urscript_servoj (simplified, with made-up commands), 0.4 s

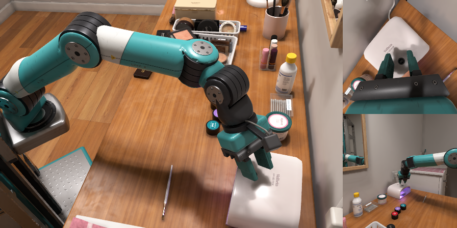R joints 49 49 57 28 43 -166, 596 -667 123, 3 -54 -84, -100 -5 0, 34. Torso joints 486. Camera 302 -889 680, 31 60 -74, 84 -53 -9
servoj([0.8512, 0.8504, 1.0020, 0.4804, 0.7555, -2.9015])
rq_move(163)
set_torso([0.486])

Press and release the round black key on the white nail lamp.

servoj([0.8049, 0.7309, 0.9978, 0.5814, 0.8671, -2.9790])
rq_move(0)
